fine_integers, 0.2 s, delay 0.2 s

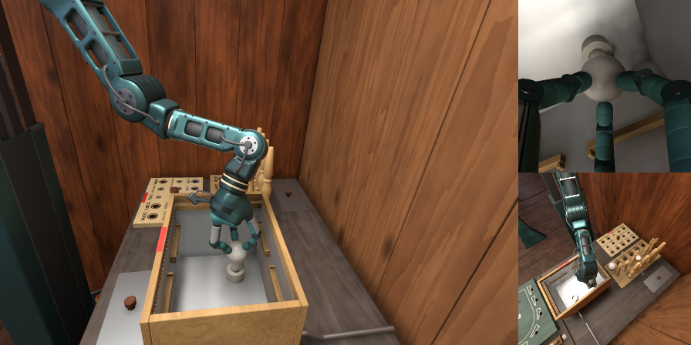R 469 -171 120, 14 10 -98, 78 59 17, 29, tips 0 -23 151, 20 11 152, -20 11 151. Base. Camera 436 -673 557, 13 89 -44, 99 -10 8
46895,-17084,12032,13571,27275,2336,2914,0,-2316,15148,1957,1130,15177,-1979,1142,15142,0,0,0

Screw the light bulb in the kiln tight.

46933,-17168,11734,24992,18787,2632,1394,0,-1885,14997,1363,791,14933,-1344,780,14911,1,0,5
